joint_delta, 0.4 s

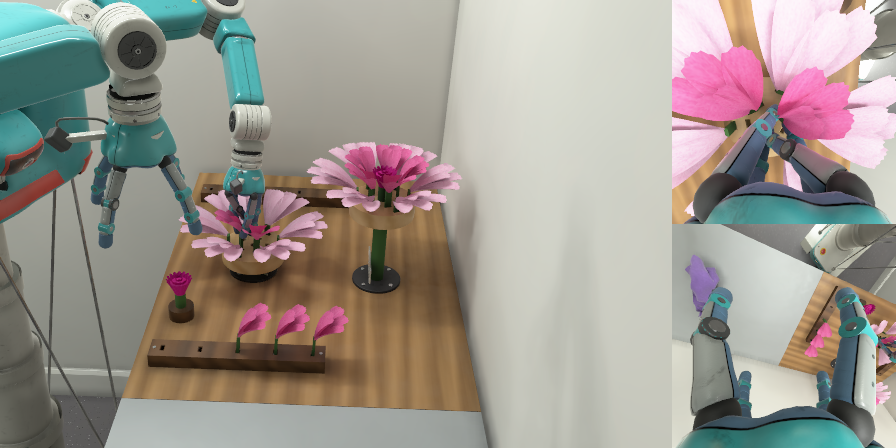R joints 106 44 -77 74 -71 100 143, 512 -153 447, 0 0 -100, 0 100 0, 126, tips 0 -73 123, 72 0 123, 0 72 123, -72 0 123. L joints 47 83 -76 119 84 -49 109, 340 337 108, 3 -27 -96, -44 -87 23, 0, tips 0 -22 112, 12 0 129, 0 -27 132, -6 0 126. Torso joints 548. Base. Camera 1065 -817 946, -35 78 -52, 90 43 4

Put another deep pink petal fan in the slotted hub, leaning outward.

R500499500499500500500500t500500500i500500500m500500500r500500500 L492487496488488507501500t500497498i492500497m500509499r508500496 B500500500
